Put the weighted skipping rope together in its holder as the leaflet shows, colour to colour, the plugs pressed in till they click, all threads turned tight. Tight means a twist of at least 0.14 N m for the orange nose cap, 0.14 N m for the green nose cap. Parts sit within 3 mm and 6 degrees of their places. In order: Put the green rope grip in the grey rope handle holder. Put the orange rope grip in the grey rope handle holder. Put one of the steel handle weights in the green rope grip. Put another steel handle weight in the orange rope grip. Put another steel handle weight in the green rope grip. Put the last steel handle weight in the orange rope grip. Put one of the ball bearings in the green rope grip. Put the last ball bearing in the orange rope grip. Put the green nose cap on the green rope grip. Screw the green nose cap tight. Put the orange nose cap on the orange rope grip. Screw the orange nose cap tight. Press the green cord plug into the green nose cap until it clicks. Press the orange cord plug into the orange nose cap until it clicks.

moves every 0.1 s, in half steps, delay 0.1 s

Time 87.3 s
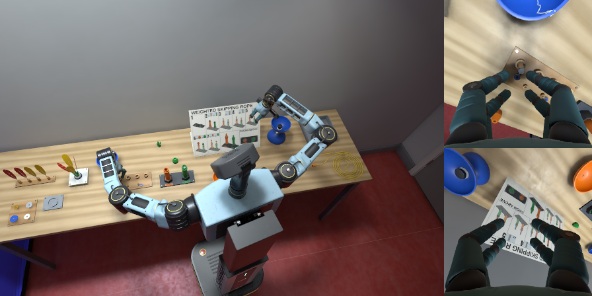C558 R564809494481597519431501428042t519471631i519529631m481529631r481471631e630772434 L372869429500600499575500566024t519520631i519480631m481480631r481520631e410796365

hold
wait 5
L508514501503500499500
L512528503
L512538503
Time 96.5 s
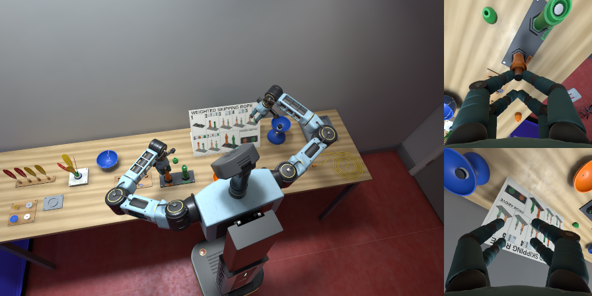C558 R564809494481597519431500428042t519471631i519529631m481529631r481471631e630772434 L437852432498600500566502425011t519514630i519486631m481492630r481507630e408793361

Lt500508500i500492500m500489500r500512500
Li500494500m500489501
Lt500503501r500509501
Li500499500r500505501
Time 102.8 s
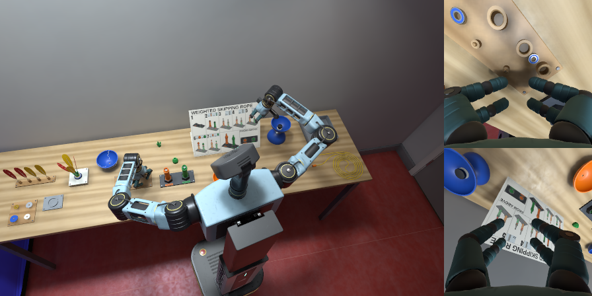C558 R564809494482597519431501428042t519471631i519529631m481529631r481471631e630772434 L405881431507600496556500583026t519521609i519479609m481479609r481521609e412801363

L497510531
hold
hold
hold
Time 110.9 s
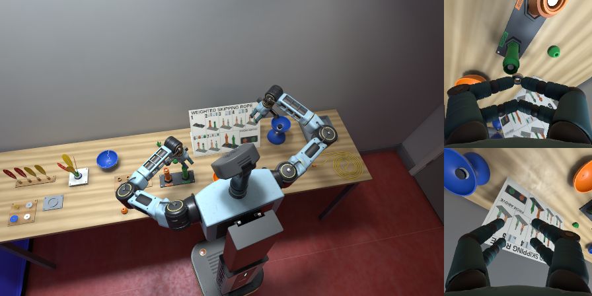C558 R564809494481597518431500428042t519471631i519529631m481529631r481471631e630772434 L468851444518597517434499575008t519511608i519487609m481494605r481506605e415801371

L504514495498500499500t500498499i500507495m500498501r500501501
hold
hold
Li500506496
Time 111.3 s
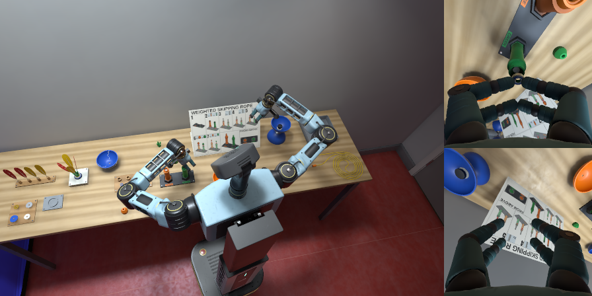C558 R564809494481597519431500428042t519471631i519529631m481529631r481471631e630772434 L469854444518597516434500575008t519512609i519488608m481492606r481507606e416802371

hold
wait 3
L500500496501500503500
L499504493503500508500
L498508490503500512500
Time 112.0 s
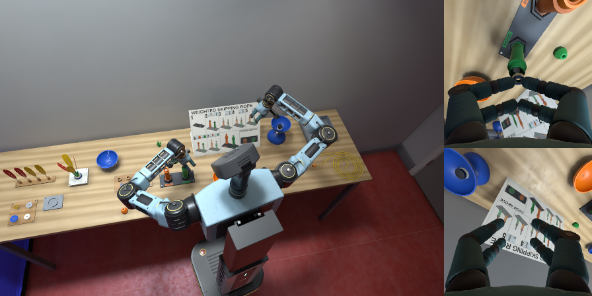C558 R564809494481597519431500428042t519471631i519529631m481529631r481471631e630772434 L469854443517597516434499575008t519512609i519488608m481492606r481507606e416802371

L497510492503500512500
L499512493
L500514496
L499512497
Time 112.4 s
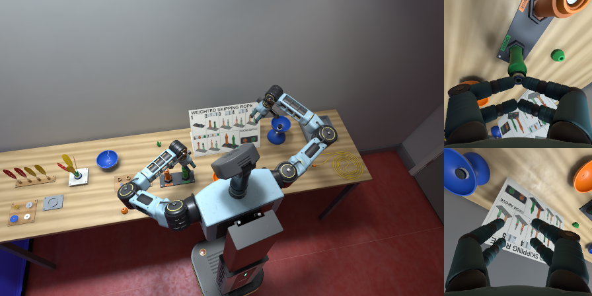C558 R564809494481596519431500428042t519471631i519529631m481529631r481471631e630772434 L468856443512598517434495575008t519512609i519488608m481492606r481507606e416803371

L499508497
hold
hold
Lt500496498i500505497
L499498497t500498499i500502499
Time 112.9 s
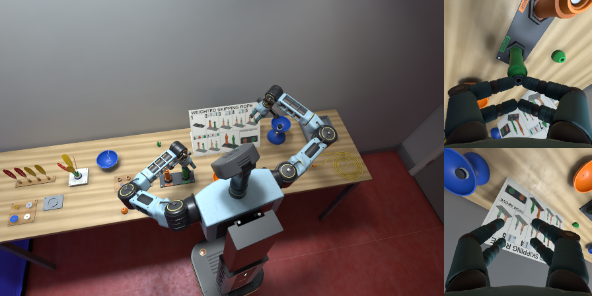C558 R564809494481596519431500428042t519471631i519529631m481529631r481471631e630772434 L468857443512598517434495575008t519512609i519488608m481492606r481507606e416803371

Lt500501500i500499500
Lt500503500i500497500m500497500r500503500
Lt500505500i500495500m500495500r500505500
Lt500508500i500491500m500489501r500511501
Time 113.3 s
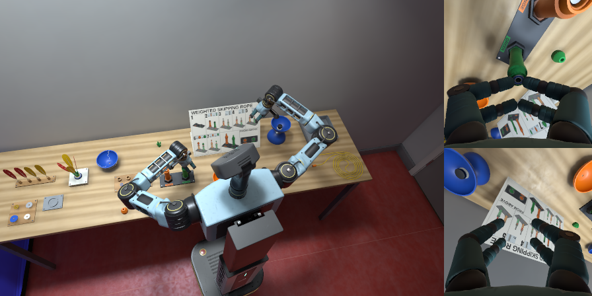C558 R564809494481597519431500428042t519471631i519529631m481529631r481471631e630772434 L468857443512598517434495575011t519514609i519487608m481491606r481508606e416803371

Lm500490502r500511502
L499498497i500495501m500492502
Lr500505502
Lm500497501
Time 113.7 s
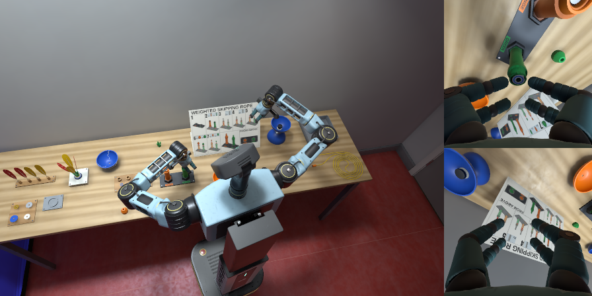C558 R564809494481596519431500428042t519471631i519529631m481529631r481471631e630772434 L468857443512598517434495575025t519521609i519480609m481481608r481519608e416803371

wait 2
L491476496500504500500t500501500i500499500r500501500
L475456491500508500500
L436452482501522498500r500501500
L397466471499536497500
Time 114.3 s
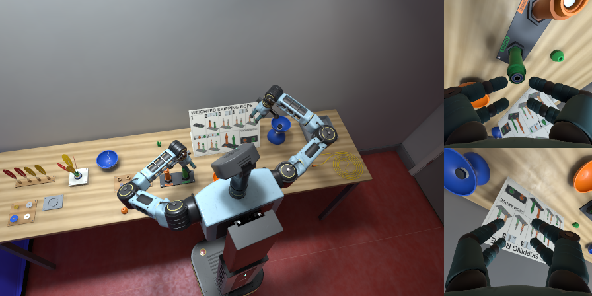C558 R564809494481596519431500428042t519471631i519529631m481529631r481471631e630772434 L467854442512598517435495576027t519522609i519479609m481479609r481521609e415802371

L367480464499548497500
L352492459499556497500
L345500460499560497500
L346508461501562498500
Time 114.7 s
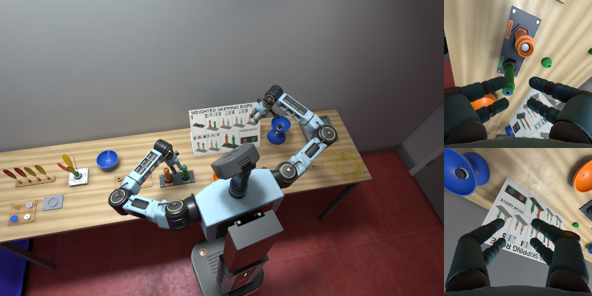C558 R564809494481596519431500428042t519471631i519529631m481529631r481471631e630772434 L450850438517598514453496588028t519522609i519478609m481479609r481521609e409797361

L346516463503564499500
L349528465504568502500
L350540467505572504500
L352550468506576507500
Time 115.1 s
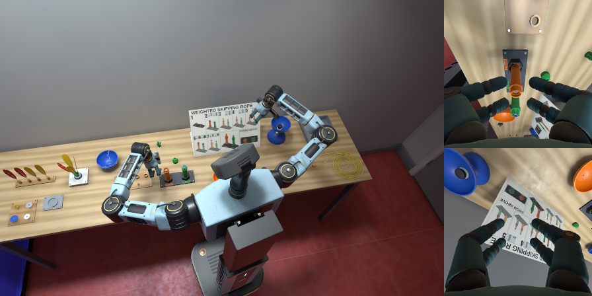C558 R564809494481596519431500428042t519471631i519529631m481529631r481471631e630772434 L427852433522597508484496599028t519522609i519478609m481479609r481521609e406794352

L356556470505582509500
L359560467506588511500
L369562465504596515500
L377560462505602518500
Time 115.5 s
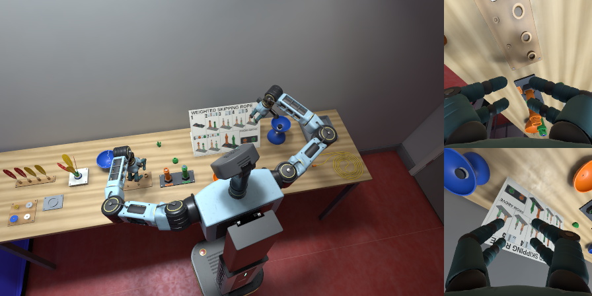C558 R564809494481596519431501428042t519471631i519529631m481529631r481471631e630772434 L402861428521598501531493595028t519522609i519478609m481479609r481521609e407795354

L387558460504606520500
L397558462504604521500
L414564467503588519500
L435572475502570516500
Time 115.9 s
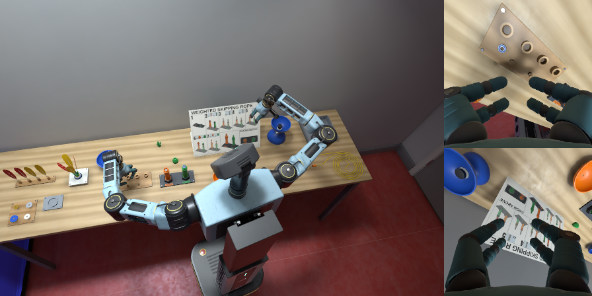C558 R564809494481596519431501428042t519471631i519529631m481529631r481471631e630772434 L386869423512599496571494570028t519522609i519478609m481479609r481521609e408796356

L459570484501544512500
L480562491
L494542495
L499524497501504503500
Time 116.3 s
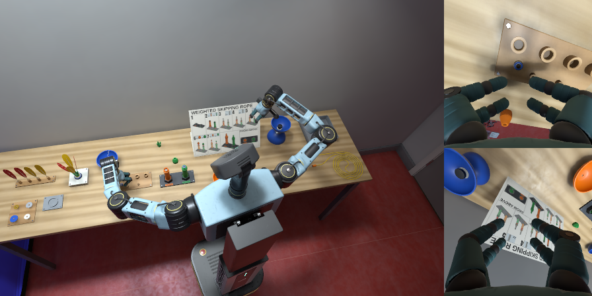C558 R564809494482597519431501428042t519471631i519529631m481529631r481471631e630772434 L377880420505600494589499546028t519522609i519478609m481479609r481521609e410799359

hold
hold
hold
hold
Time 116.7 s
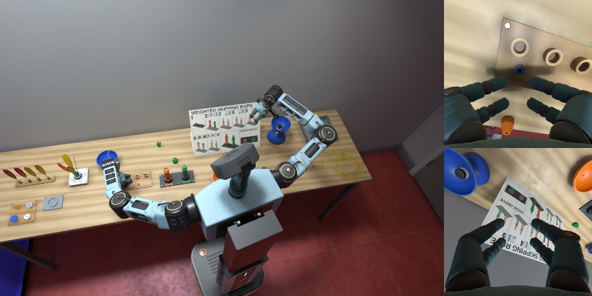C558 R564809494481597519431501428042t519471631i519529631m481529631r481471631e630772434 L377883420503600494589500545028t519522609i519478609m481479609r481521609e410801360

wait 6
L503498499
hold
hold
hold
hold
L502502501
L503506503
L503510503
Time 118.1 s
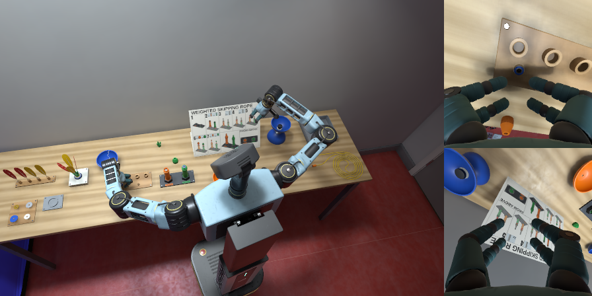C558 R564809494481597519431501428042t519471631i519529631m481529631r481471631e630772434 L377883420503600494589500545028t519522609i519478609m481479609r481521609e411801361

L503512503499502502500
L502514501
L502514501
L501514498500500500500
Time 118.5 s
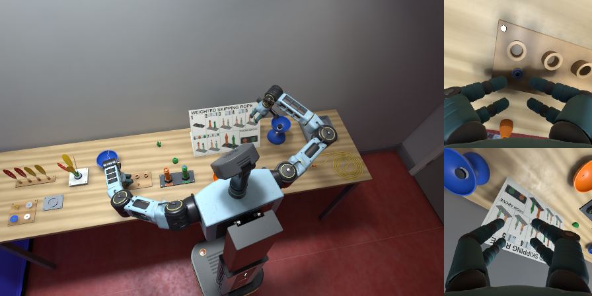C558 R564809494482597519431501428042t519471631i519529631m481529631r481471631e630772434 L377885421503600494590500544028t519522609i519478609m481479609r481521609e411801362

L501514498
L501514498
L501516498
L503516497
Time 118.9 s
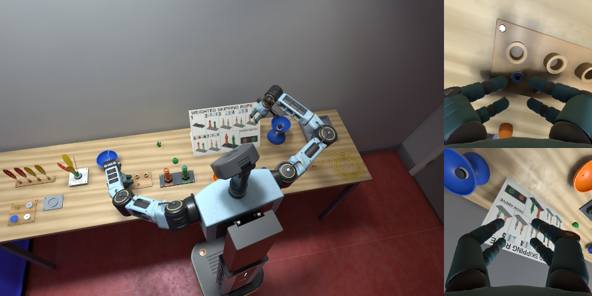C558 R564809494481597519431501428042t519471631i519529631m481529631r481471631e630772434 L377887421503600494590500544028t519522609i519478609m481479609r481521609e412803364

L502514496
hold
hold
hold
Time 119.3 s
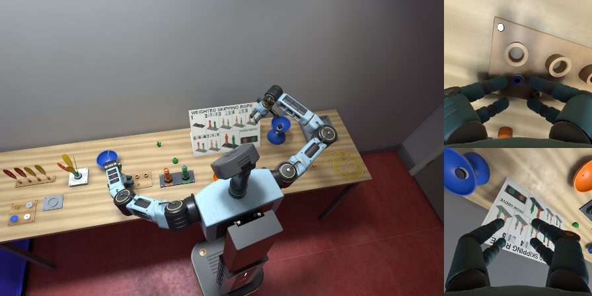C558 R564809494481596519431500428042t519471631i519529631m481529631r481471631e630772434 L377889421503600494590500544027t519522609i519478609m481479609r481521609e413804365

hold
Lt500495500i500505500m500505500r500495500
hold
Lt500495500r500495500
Lt500495500i500505500m500505500r500495500
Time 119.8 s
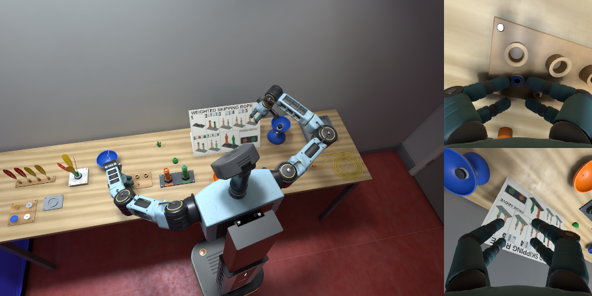C558 R564809494481597519431500428042t519471631i519529631m481529631r481471631e630772434 L377889421503600494590500544019t519517609i519482609m481483609r481517609e413804365

Lt500495500i500504500m500505500r500495500
Li500504500r500495500
Lt500501500i500499500m500505500r500495500
Lm500505500r500495500
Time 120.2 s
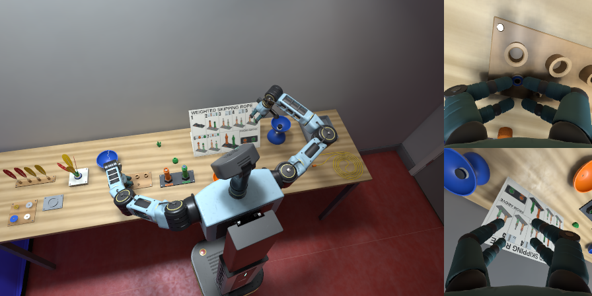C558 R564809494481596519431500428042t519471631i519529631m481529631r481471631e630772434 L377889421503600494590500544013t519514609i519485609m481488609r481512609e413804365

Lt500502500i500499500r500495500
Lm500505500r500495500
Lm500505500r500495500
Lt500499500i500501500m500501499r500499499
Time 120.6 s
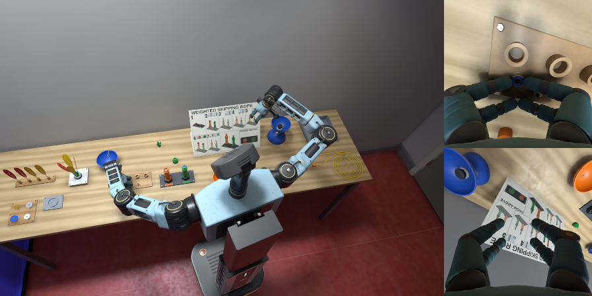C558 R564809494481597519431500428042t519471631i519529631m481529631r481471631e630772434 L377889421503600494590500544015t519515608i519484608m481492609r481507609e413804365

Lt500498499i500504498m500502497r500497497
hold
Lt500498499
Li500503499
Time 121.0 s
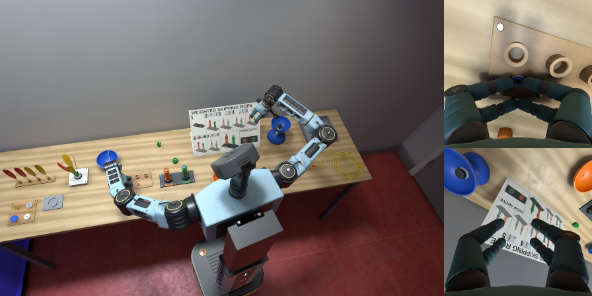C558 R564809494481596519431500428042t519471631i519529631m481529631r481471631e630772434 L377890421503600494590500544011t519514608i519487607m481493608r481506608e413804365

Lm500503499
Li500502500
hold
Lt500498500
hold
L503490499
L509468500500504500500i500503499r500497498
L524442504500518500500t500498499
L558424509500542500500i500503499m500504498r500496498
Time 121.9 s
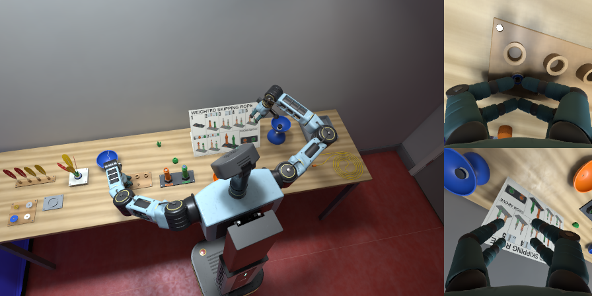C558 R564809494481597519431500428042t519471631i519529631m481529631r481471631e630772434 L378887421503600494590500543008t519512608i519488607m481494608r481506608e413803364

L592416515500568500500t500498499r500495498
L607422516500578500500t500497502i500503502m500502501r500498501
L583444511500560500500t500497502i500503502
L548468506499536497500t500497501i500503502
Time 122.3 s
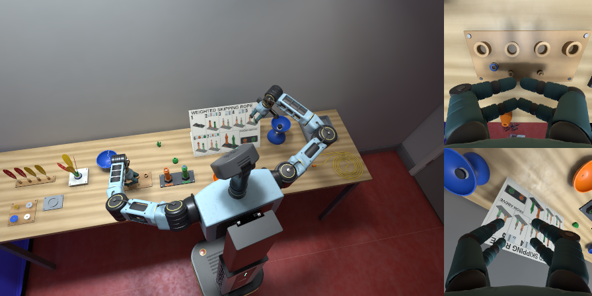C558 R564809494481597519431501428042t519471631i519529631m481529631r481471631e630772434 L390876423500600494599501513003t519510608i519491608m481493609r481506609e408798357

Lt500495500i500504501
L506496501t500499499i500501499m500503497r500497497
Lt500497497i500505496m500508494r500492494
L503498499500500500500t500497497i500506495m500509494r500491494
